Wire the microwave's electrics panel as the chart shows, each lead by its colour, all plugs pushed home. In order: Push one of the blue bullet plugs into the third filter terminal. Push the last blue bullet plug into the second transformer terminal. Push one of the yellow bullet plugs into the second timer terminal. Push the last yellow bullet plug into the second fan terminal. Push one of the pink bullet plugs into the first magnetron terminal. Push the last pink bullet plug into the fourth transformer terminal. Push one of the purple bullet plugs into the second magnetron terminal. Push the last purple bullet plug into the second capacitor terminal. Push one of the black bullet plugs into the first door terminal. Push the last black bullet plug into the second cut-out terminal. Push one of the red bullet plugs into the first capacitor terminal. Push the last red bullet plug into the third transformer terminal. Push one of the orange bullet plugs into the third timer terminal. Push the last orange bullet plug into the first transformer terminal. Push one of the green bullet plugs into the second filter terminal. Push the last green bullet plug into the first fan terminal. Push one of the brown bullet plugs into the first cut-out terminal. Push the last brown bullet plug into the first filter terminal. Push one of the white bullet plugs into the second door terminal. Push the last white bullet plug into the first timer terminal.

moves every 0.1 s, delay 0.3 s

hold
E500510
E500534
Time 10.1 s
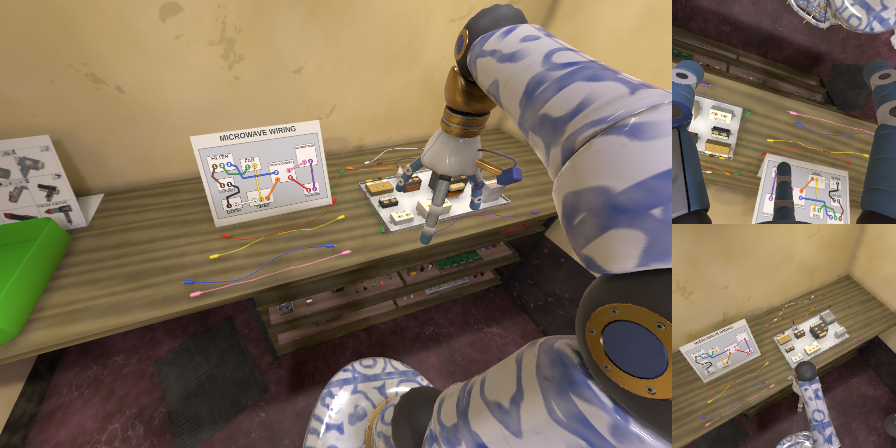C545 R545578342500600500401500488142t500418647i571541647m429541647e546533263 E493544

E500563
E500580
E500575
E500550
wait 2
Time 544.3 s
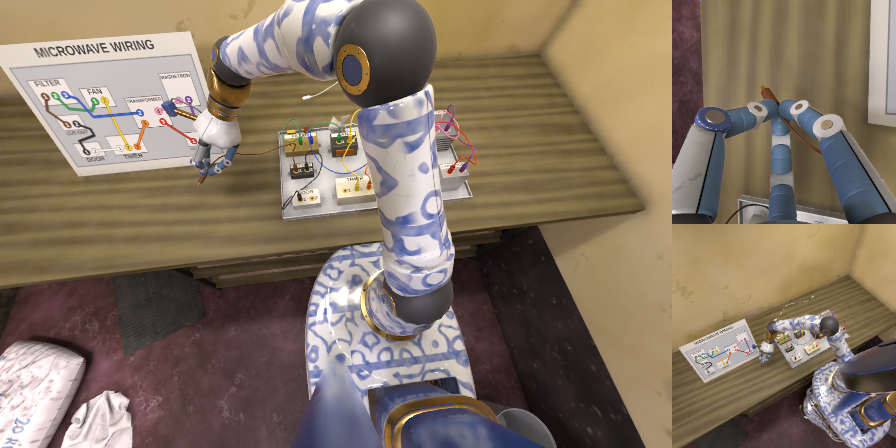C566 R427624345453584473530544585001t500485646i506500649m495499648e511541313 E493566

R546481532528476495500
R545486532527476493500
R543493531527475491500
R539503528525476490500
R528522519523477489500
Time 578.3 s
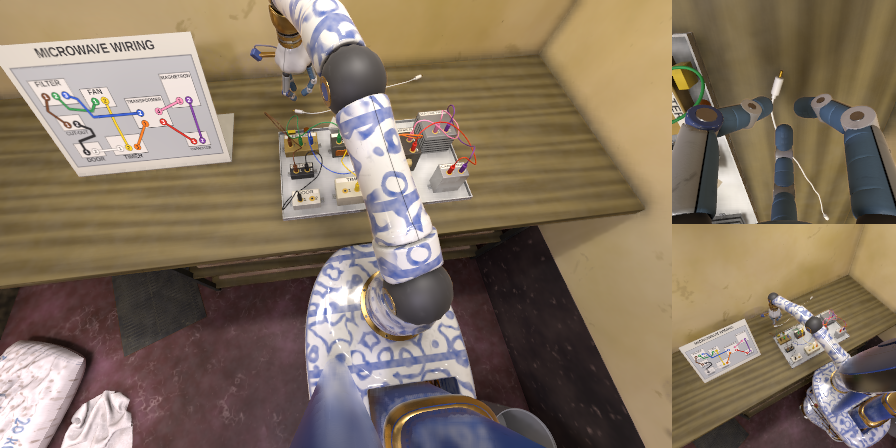C566 R471632416497600508548494588024t500479645i517510645m483510645e505565337 E493566

R506499498498530500500
R505502498498531499500
R503506499498531499500
R501510500498530499500
R501512500498531498500
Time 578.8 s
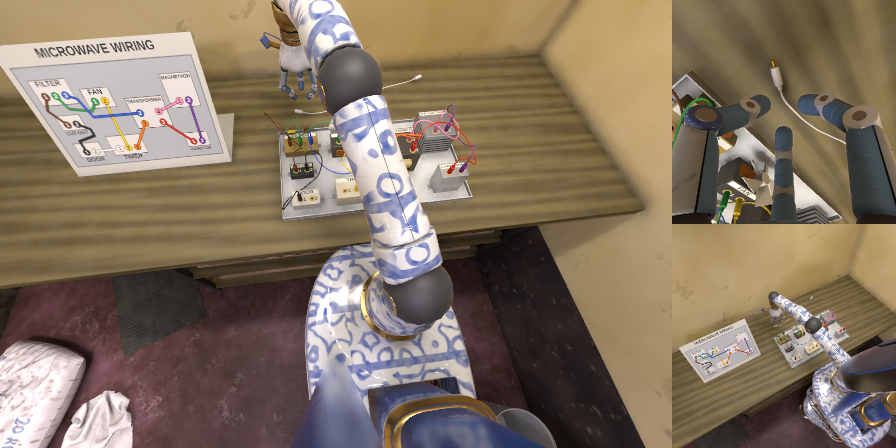C566 R474631415500600505586498550030t500477647i520511647m480511647e504566337 E493566

R500512500498529498500
R500511500499525499500
R500509500499519499500
R500505499500513499500
R500503500500507499500
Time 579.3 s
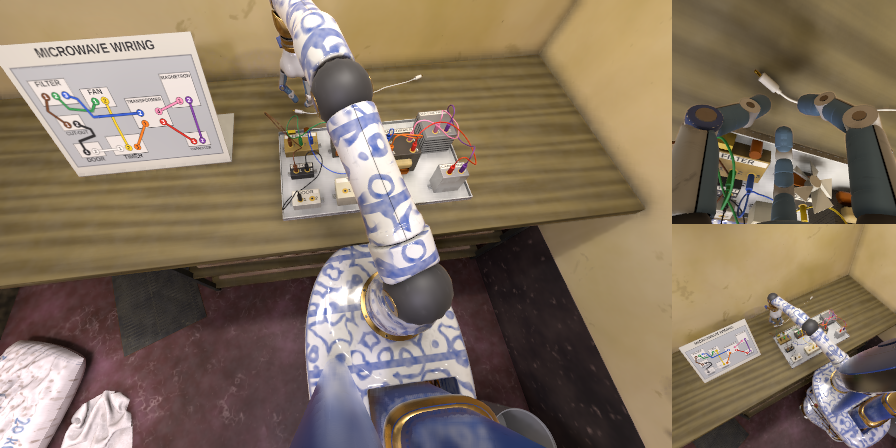C566 R475636415504600500600496498030t500477647i520511647m480511647e501571338 E493566

hold
hold
hold
Rt500487500i497498500m503498500
Rt500486500
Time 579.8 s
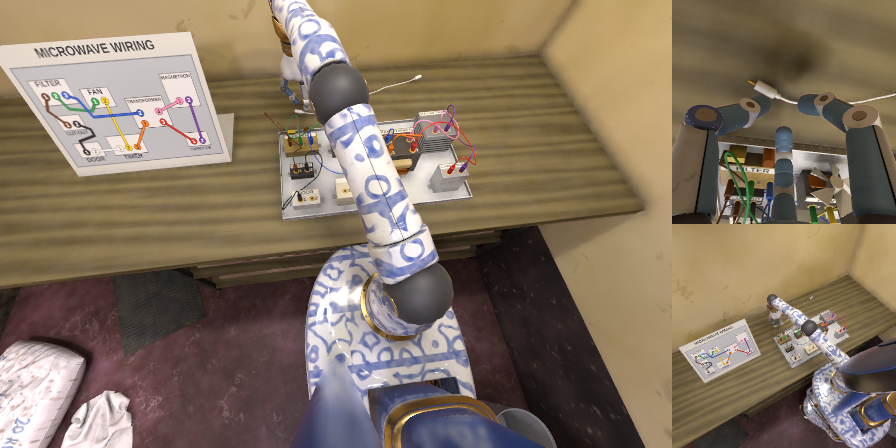C566 R475639415505600499598495482030t500477647i520511647m480511647e500574339 E493566

Rt500486500
hold
hold
hold
hold
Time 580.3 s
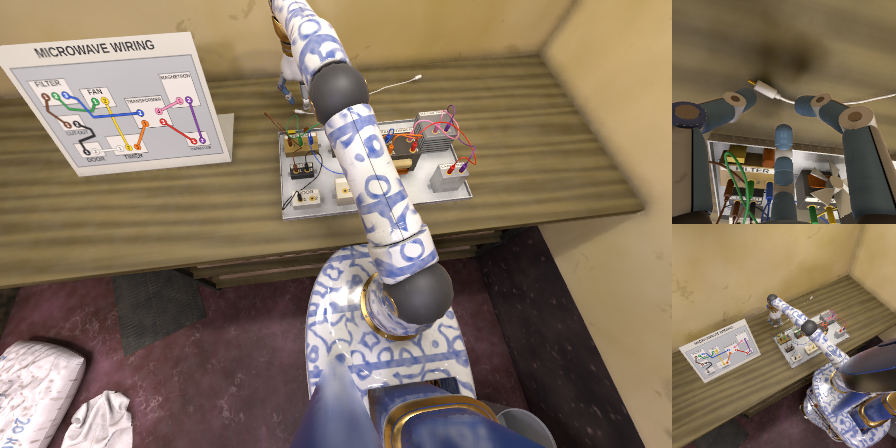C566 R475639415505600499598495482035t500462647i517510647m483510647e500574339 E493566

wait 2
R499509499500501500500
R498517498500503500500
R499520498
R500518499
R500511499
Rt500501499
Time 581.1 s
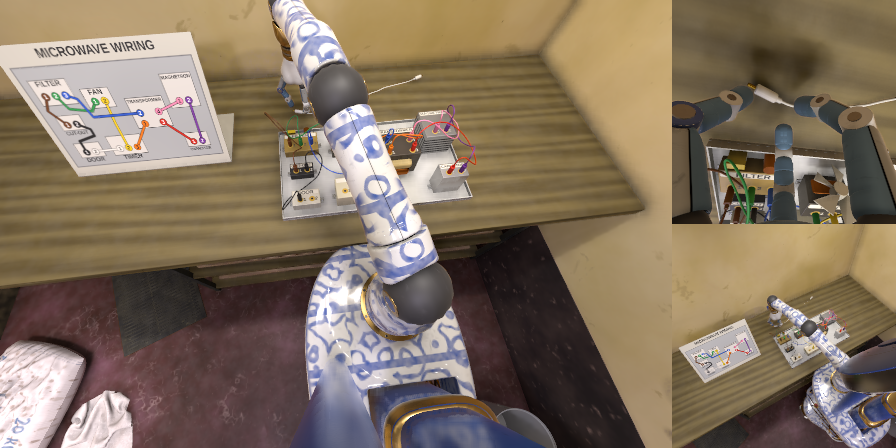C566 R475642415505600499598495480036t500460647i517509647m483509647e500574339 E493566

R501503500500501500500
hold
Rt500500501
Rt500498501i493496500m507496500
Rt500500502i493496501m507496501
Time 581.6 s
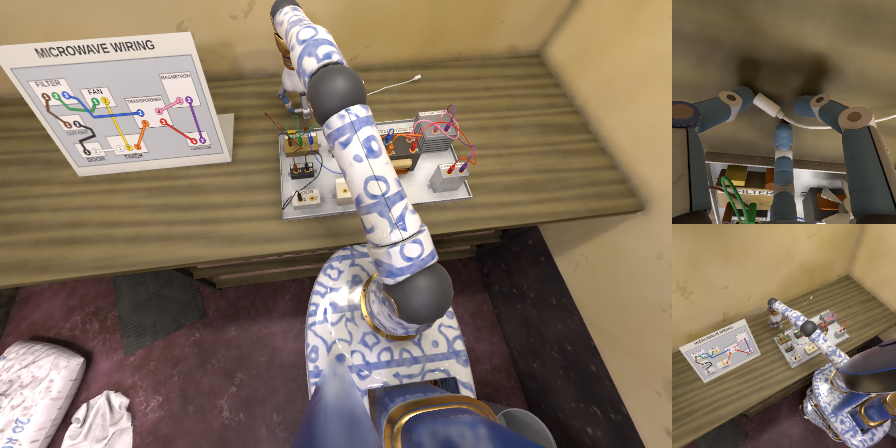C566 R474647414504600499598496479036t500461646i517509647m483509647e499574339 E493566

Ri493496501m507496501
Ri494497499m506497499
Ri496498499
hold
Rt500500499
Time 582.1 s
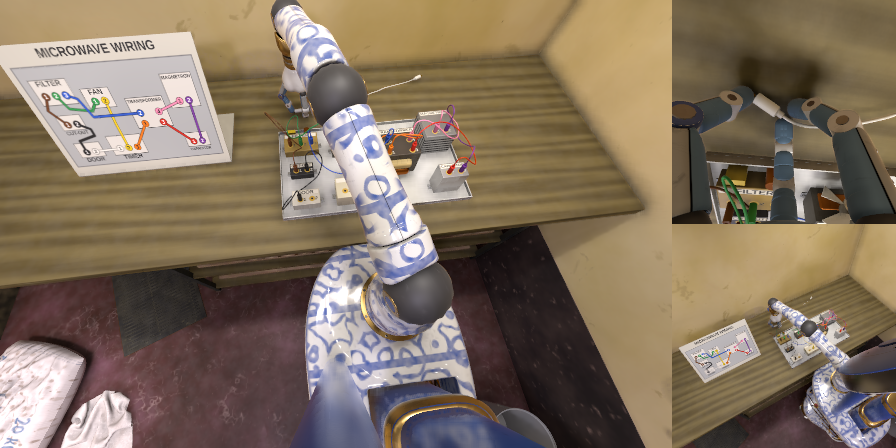C566 R474646414503600500598497479026t500461647i510506648m490506648e500573339 E493566

hold
Rt500500499
Rt500500499
hold
Rt500501501
hold
R501502500500500500500t500502503i499499500
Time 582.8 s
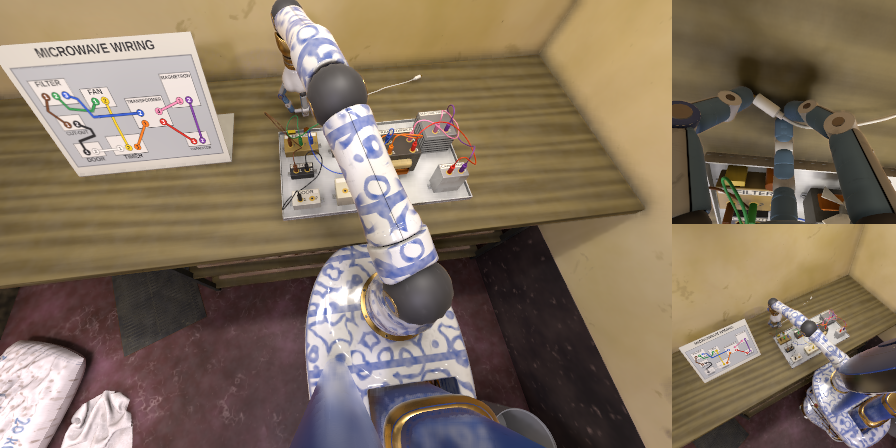C566 R474647414503600500598496479022t500461645i508504647m493504647e500574339 E493566

R502502500500500504500t500502503i499500500
R503502500501500509500t500502502
R504502500503500516500i498499499
R504501499505500522500t500500498i499499499
R504500498506500527500t500498496
R504500499506500529500t500498498
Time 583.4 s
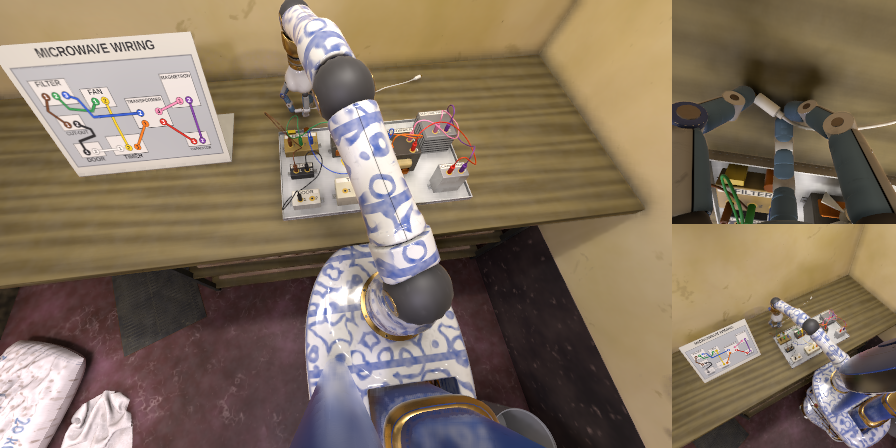C566 R475647414494600501598506479021t500462648i507505647m492504647e502570338 E493566

R504500499506500530500
R504500500506500529500i501501500m500501501
R504500500505501524500t500500501i501501501
R503500500504501518500
R502499500503500511500i499500500m501500500
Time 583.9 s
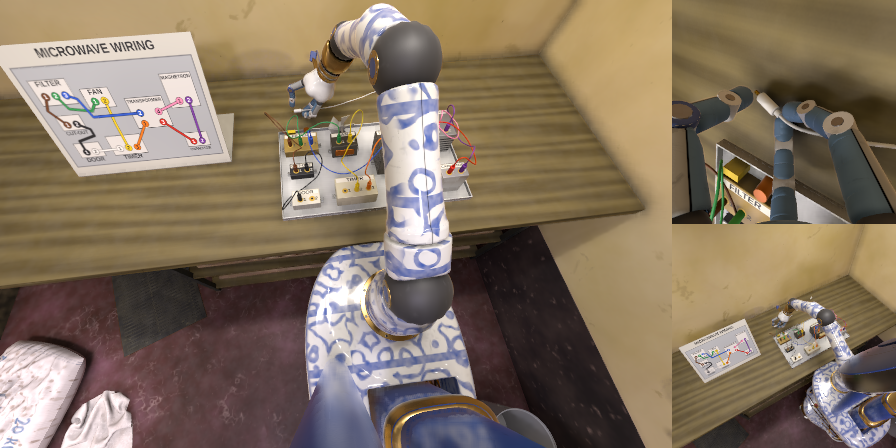C566 R475647414448585511583553482021t500461646i507503646m493504646e522558336 E493566

Rm501499499
hold
hold
hold
hold
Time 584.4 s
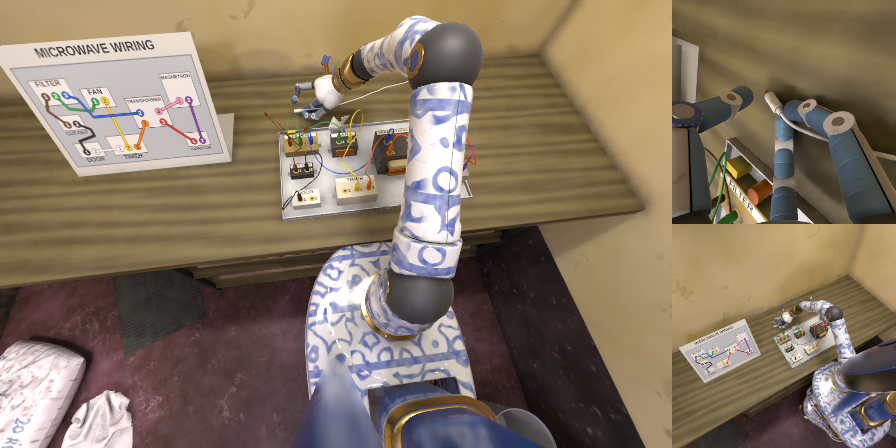C566 R476646414431571515569570486022t500461647i508504647m493504647e536559338 E493566

hold
Rt500505500i495497500m504498500
hold
Rt500505500i494497500m505497500
Rt500505500i494497499m507497499
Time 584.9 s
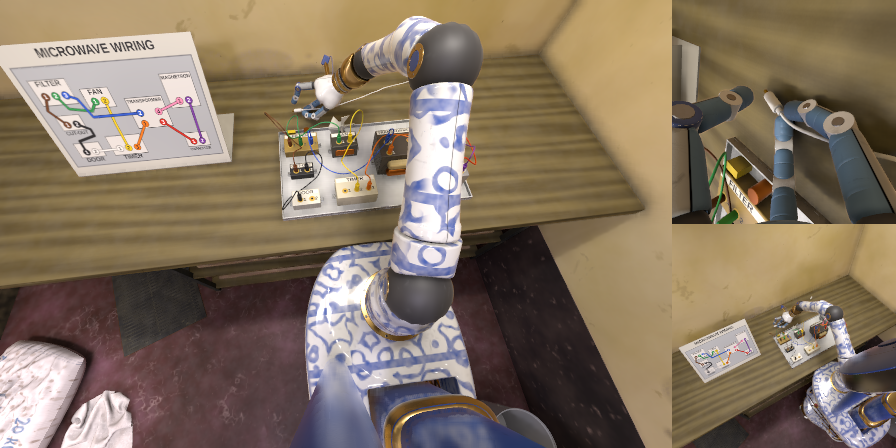C566 R476646414431571515569571485021t500461647i508504647m493504647e536559338 E493566

Rt500505500
Rt500505500
Rt500505500
Rt500506500i494499497
Rt500506500
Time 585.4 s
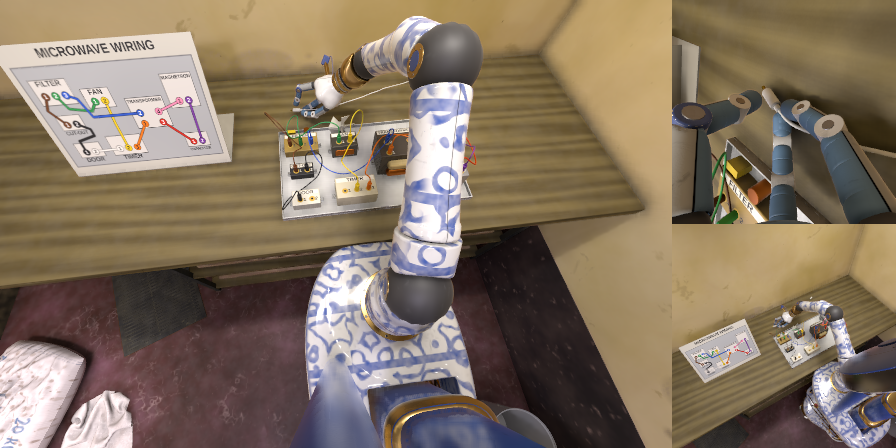C566 R476646414431571515569571485013t500470647i506501650m494501649e536559338 E493566

Rt500506500
Rt500506500
Rt500506500
Rt500506500
Rt500506500
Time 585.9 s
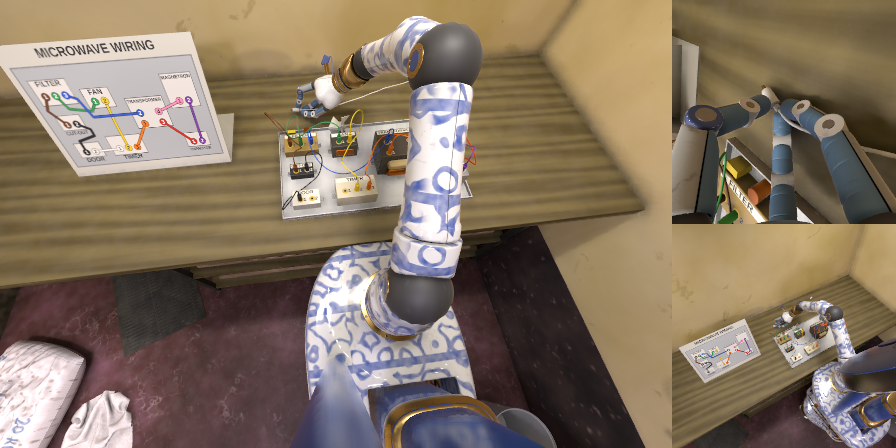C566 R476646414431571515569571485007t500479647i507501649m495501649e536559338 E493566

Rt500506500
Rt500506499
Rt500505498i488495494m511496494
Rt500506496i485494492m513494492
hold
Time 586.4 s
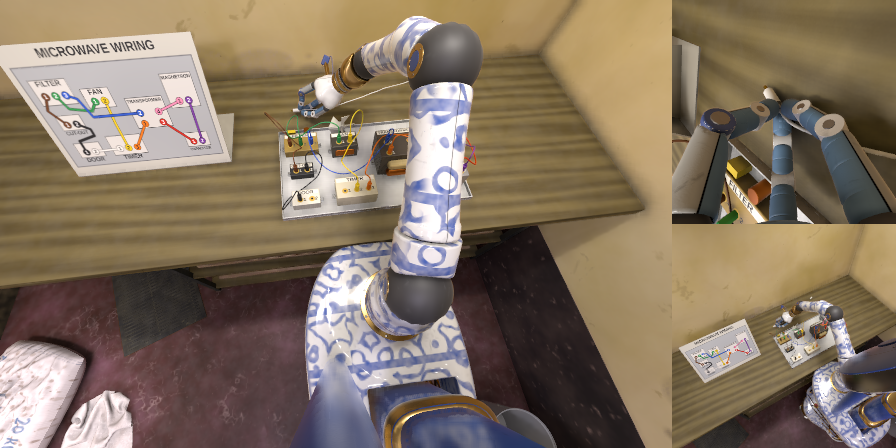C566 R476646414431571515569571485001t500487647i507502649m495501649e536559338 E493566

Rt500505497m512495493
Rt500505498
R500495500
R500486500
R500472500502499499500
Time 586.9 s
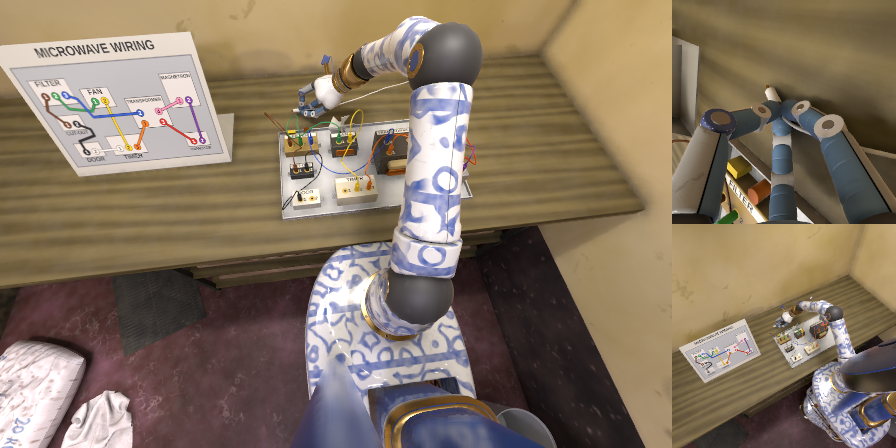C566 R476646414431571515569571485000t500488646i506501649m495500649e536559338 E493566

R499458499507496498500
R498448497513491495500
R497443495521486491500
R497442494526483488500
R496443494528482487500
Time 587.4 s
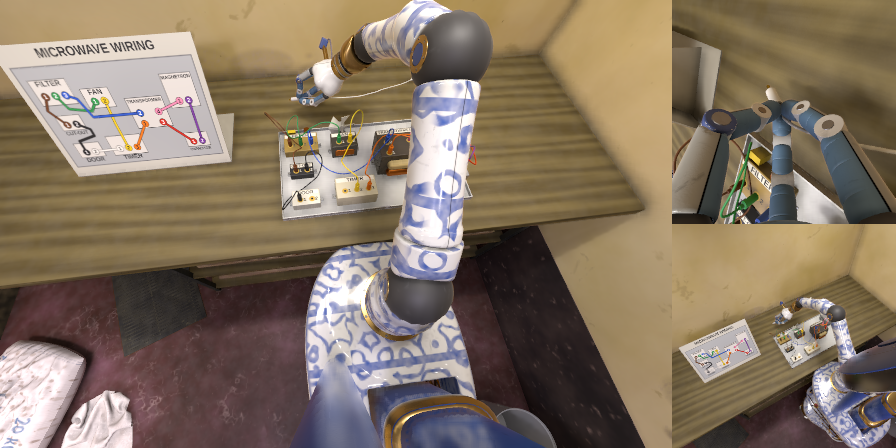C566 R476633414432571517571570493000t500488646i506501649m495500649e536554334 E493566

R496443495528481486500
R497444495527481484500
R497444494526481483500
R496445494526481483500
R497444495525481482500
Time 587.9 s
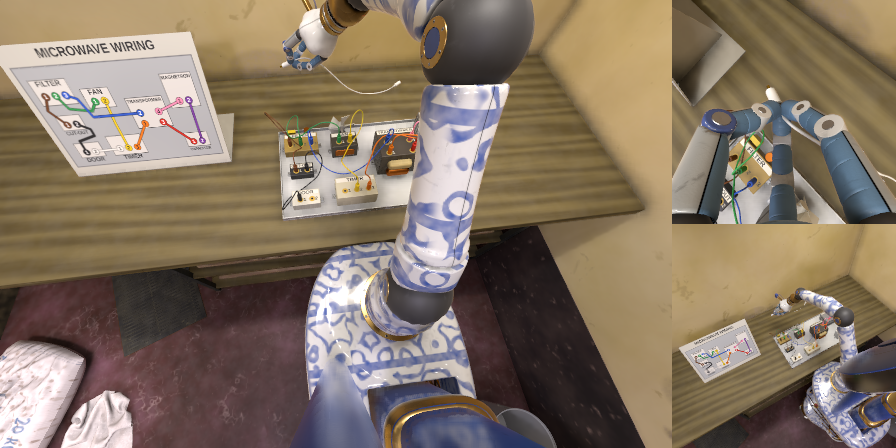C566 R474603411441574532578542545000t500488646i506501649m495500649e533539317 E493566

R497444495524481481500
R496444495524482480500
R496444495523482479500
R496444494523482478500
R496445495522482477500
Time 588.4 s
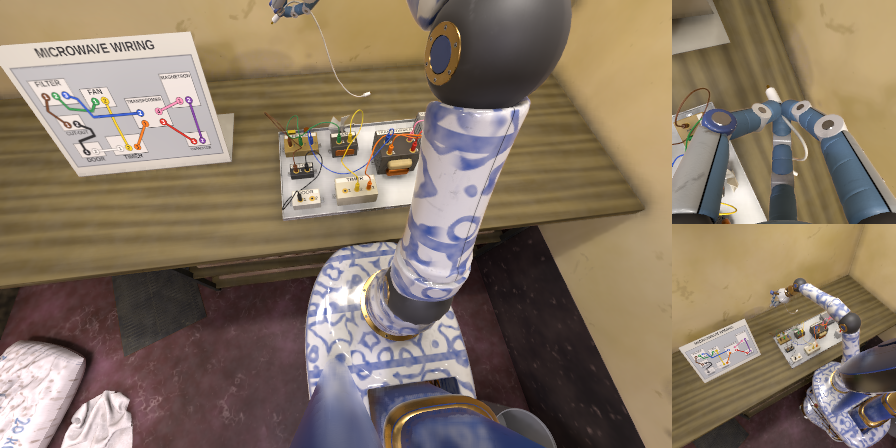C566 R473573409452574548561489578000t500488646i506501649m495500649e530532303 E493566

R496446494521482477500
R495448492520482476500
R491457484517481477500
R483473473512479478500
R477489462507477480500
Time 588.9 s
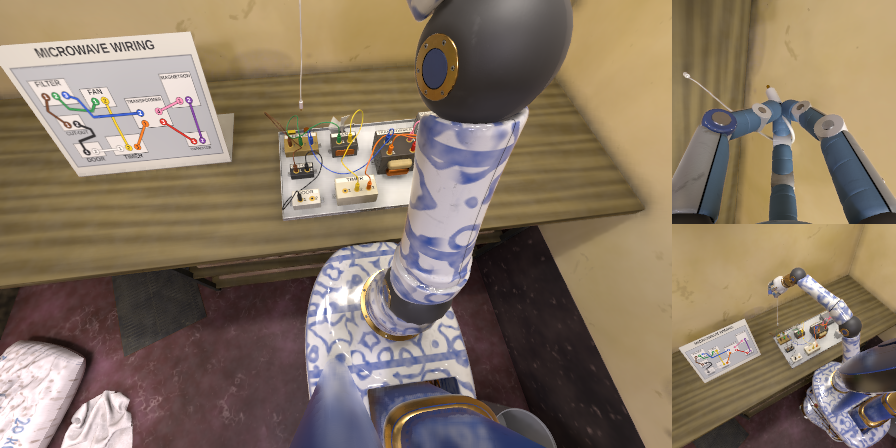C566 R471544406463569563518439577000t500488646i506501649m495500649e527530298 E493566

R472500453504476483500
R470506449502475485500
R470508448502474485500
R470509449502474486500
R469509448503473488500
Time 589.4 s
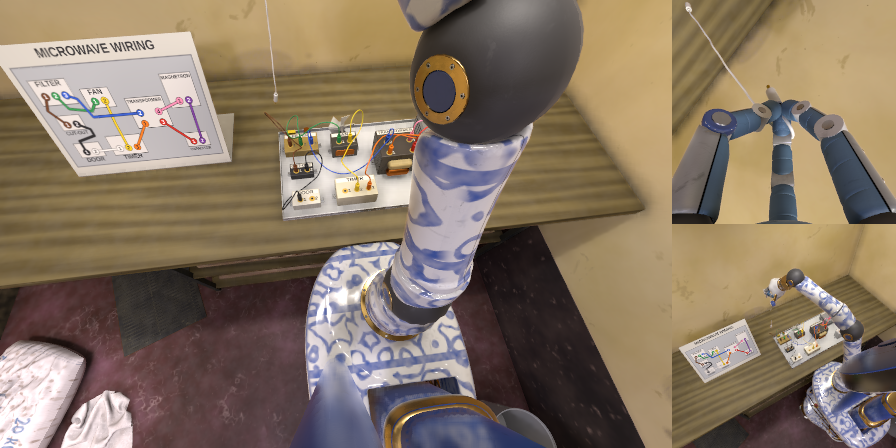C566 R460535388463571560465429561000t500488646i506501649m495500649e525529293 E493566

R470508448504473490500
R470508448506473491500
R469509447507472492500
R471509448507473493500
R476516453507475493500
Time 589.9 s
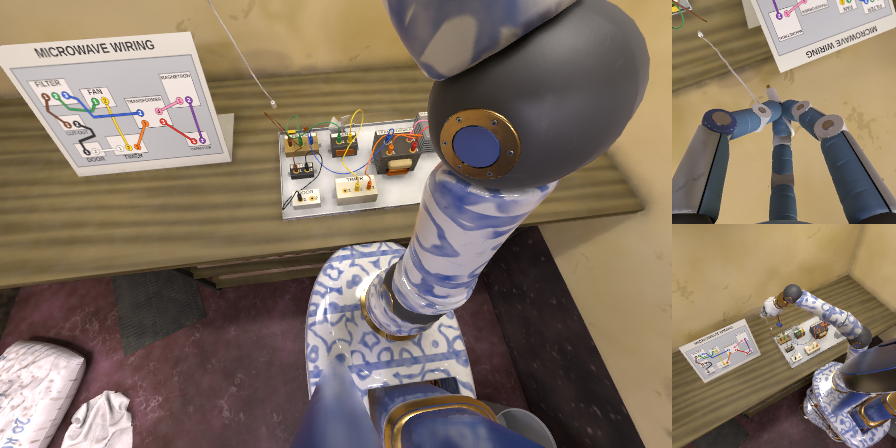C566 R444540360455576546426439529000t500488646i506501649m495500649e525526282 E493566

R485530462505479494500
R497543474502485494500
R508548489499493495500
R516547498497498495500
R521546501496500495500
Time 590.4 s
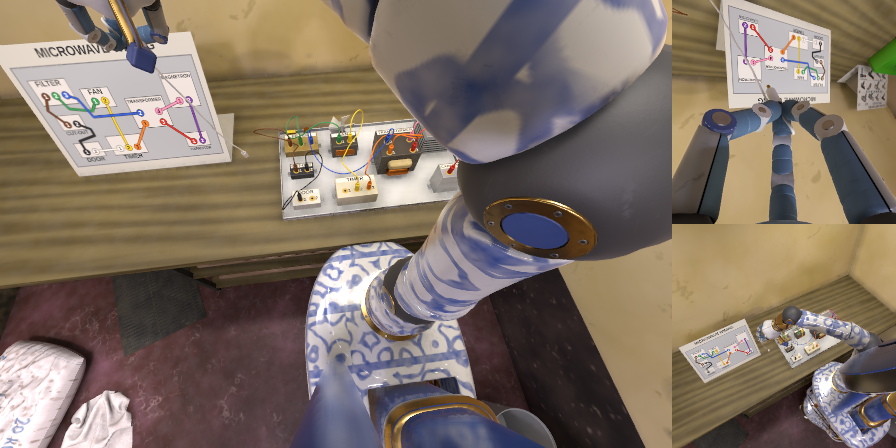C566 R432551336447578534415448487000t500488646i506501649m495500649e528525271 E493566

R524542501495500496500
R528539501495499497500
R531536501495499497500e504502487
R533535500494499497500
R534535500494499497500
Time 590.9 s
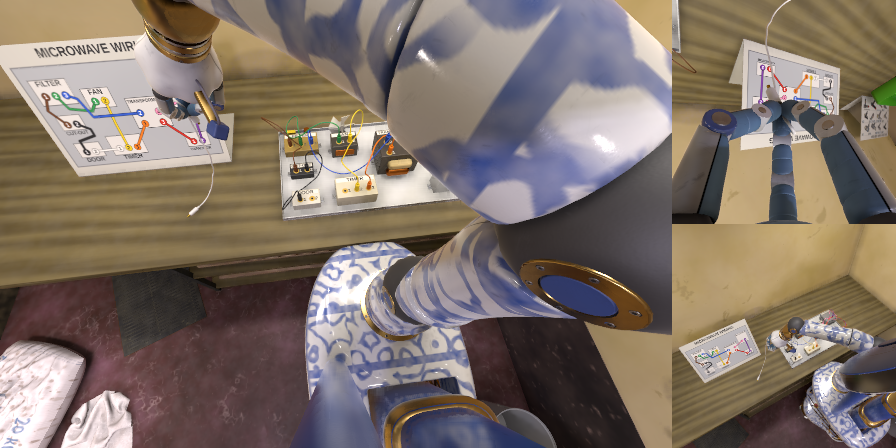C566 R442575334452583527412454486000t500488646i506501649m495500649e531525263 E493566

R536536500494499497500
R538537500494499497500
R538538500494499496500
R539539500494499496500
R539540500493499496500
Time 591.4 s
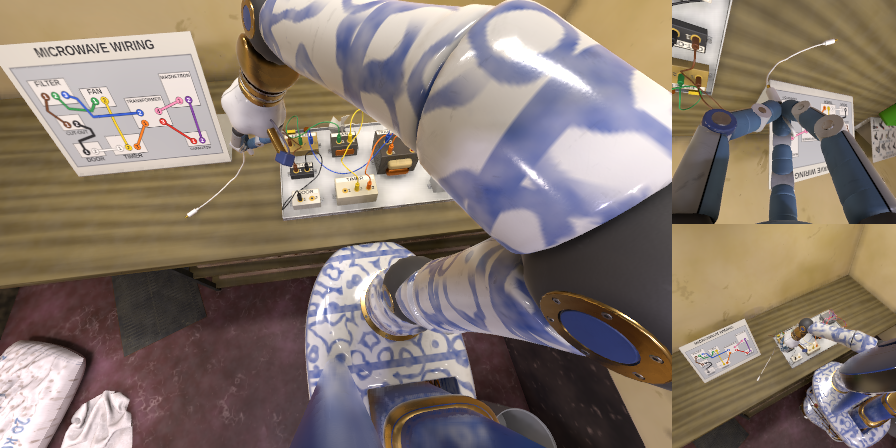C566 R460594334455588517411456489000t500488646i506501649m495500649e534526258 E493566

R538542501493499497500
R532543501493499497500
R522539500494499496500
R511531500495499497500
R503520500497499498500
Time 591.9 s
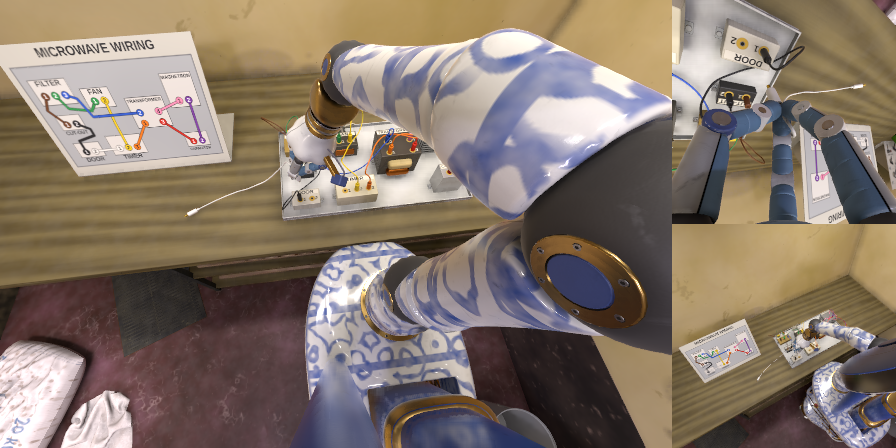C566 R480616334459591506409460492000t500488646i506501649m495500649e535526261 E493566

R500509500
hold
hold
hold
hold
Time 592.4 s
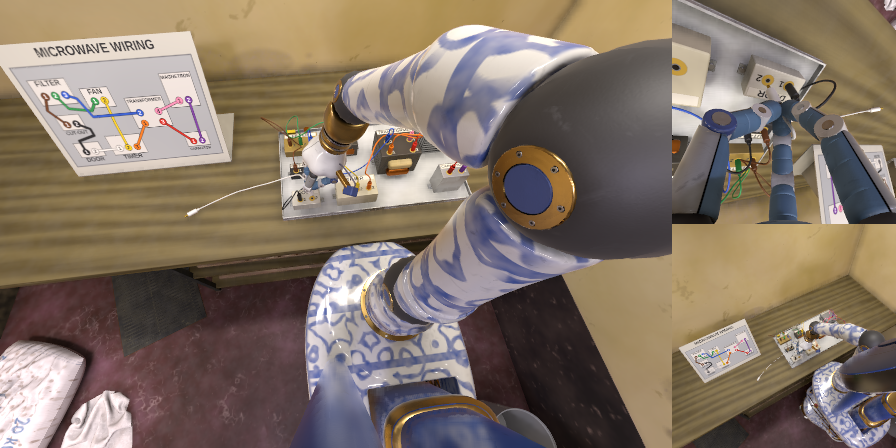C566 R484628334462593499408462493000t500488646i506501649m495500649e532525271 E493566

hold
hold
hold
hold
hold
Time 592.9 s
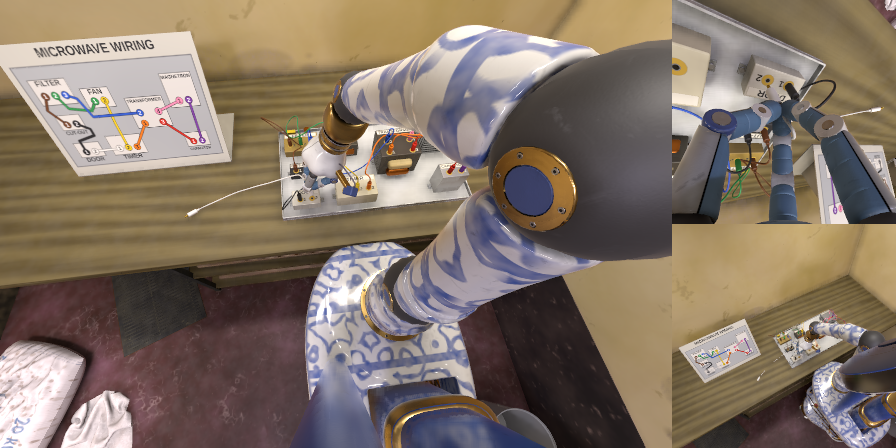C566 R484628334463593499408463493000t500488646i506501649m495500649e532525271 E493566

hold
hold
hold
hold
hold
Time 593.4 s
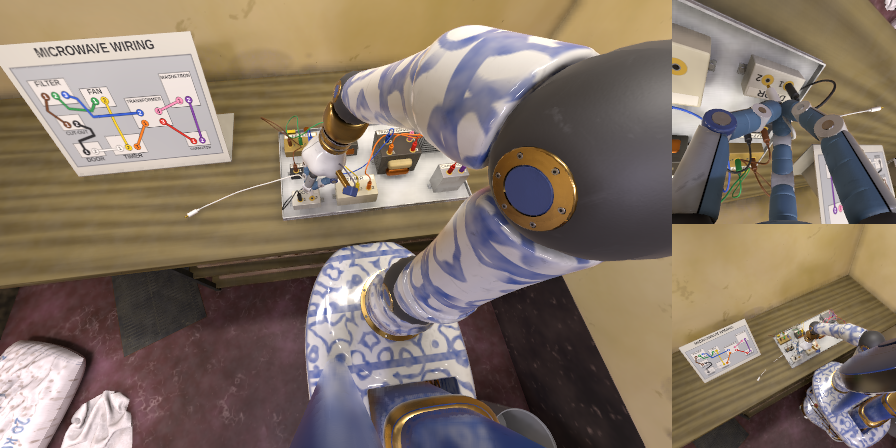C566 R484628334463593499408463493000t500488646i506501649m495500649e532525271 E493566

hold
hold
R502504499501501504500
R503507497502501507500
R502507498502500506500
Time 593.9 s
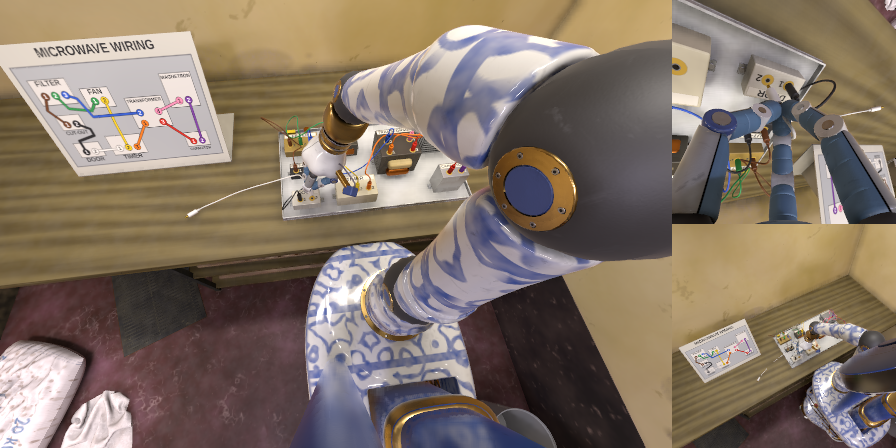C566 R484628334463593499408463493000t500488646i506501649m495500649e532525271 E493566

R500505500501500503500
R499504501
R499503501
R499502501
R498502501
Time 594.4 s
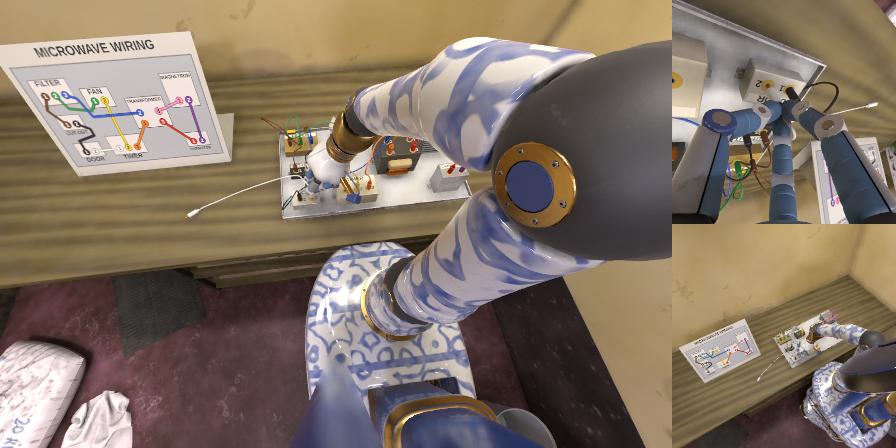C566 R485631333455590502411456492000t500488646i506501649m495500649e533525271 E493566

R498503501
R499503501
R500504501
R500504500
R500504499
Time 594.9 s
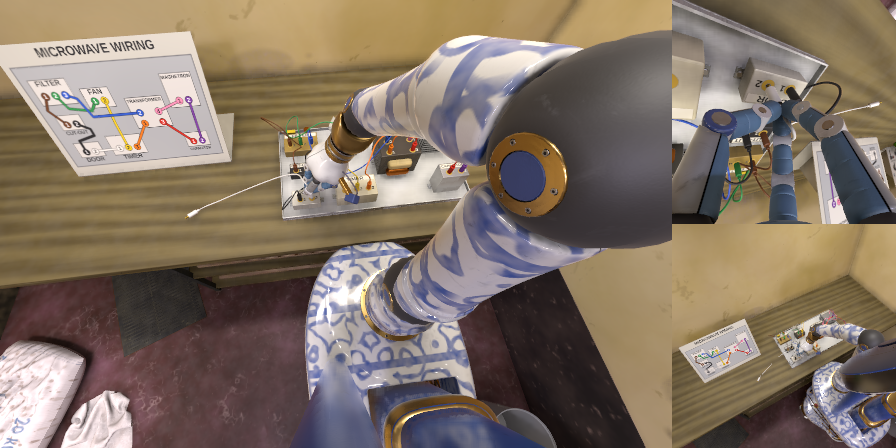C566 R484632334456590502411456492000t500489646i506502649m495501649e532525272 E493566

hold
hold
hold
hold
hold
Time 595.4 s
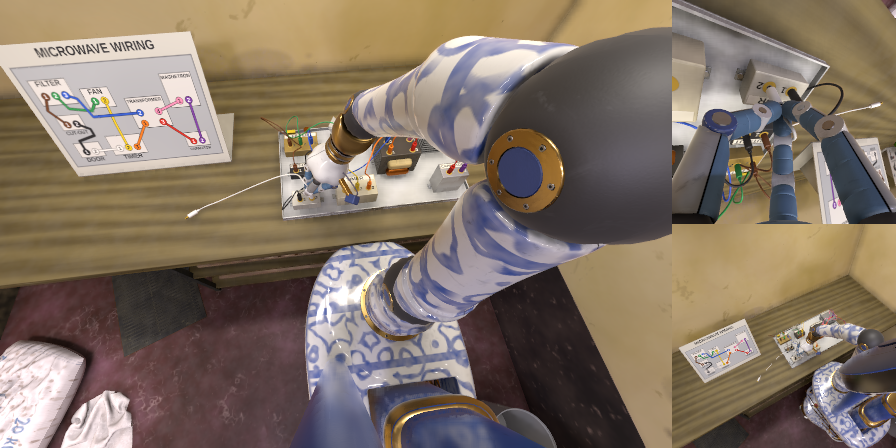C566 R484632334455590502411456492000t500489646i506502649m495501649e532525273 E493566

hold
hold
hold
hold
hold
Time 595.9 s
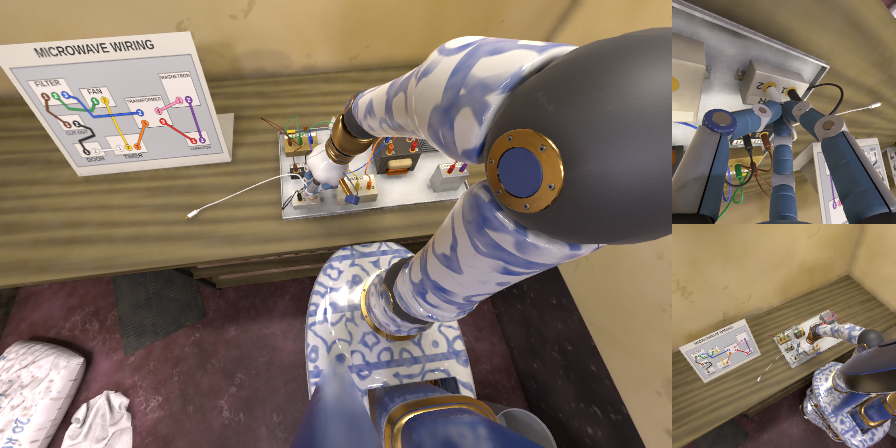C566 R484632334455590502411456492000t500489646i506502649m495501649e532525273 E493566

hold
hold
hold
hold
hold
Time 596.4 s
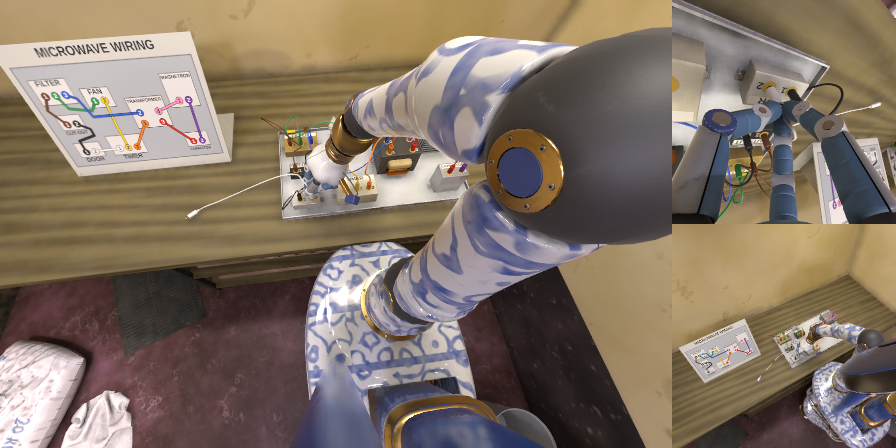C566 R484632334455590502411456492000t500489646i506502649m495501649e532525273 E493566

hold
R500503500500500493500
R500503499499500486500t500504498i490495493m510496494
R499503499499500483500t500502500i496499496m503500497
R498502500499500482500t500501500i502502497m497504498
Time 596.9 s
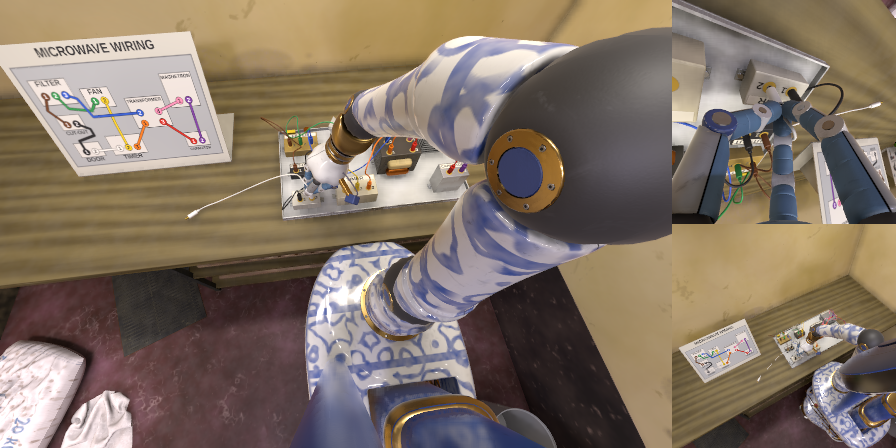C566 R484632334456590502410456493000t500489646i506502649m495501649e532525273 E493566

R498501500499500482500t500501501i502503498m496504499
R497501500499500483500i503502499m497503499
R498500500500500490500i502501499m497501499
Ri501500500m499500500
hold
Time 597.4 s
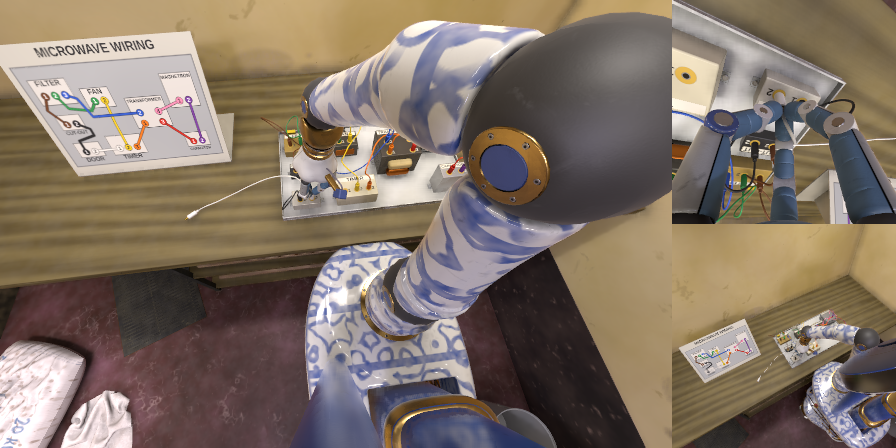C566 R485633333485599500401485493003t500490647i508505647m492505647e530525276 E493566

hold
Rm501500500
hold
hold
hold
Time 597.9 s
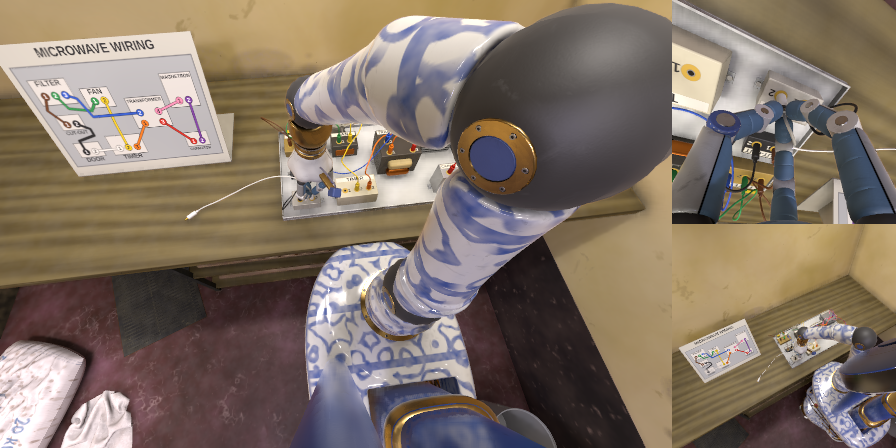C566 R484633333491600500401491493005t500490647i509505647m491505647e528526278 E493566

hold
hold
hold
hold
hold
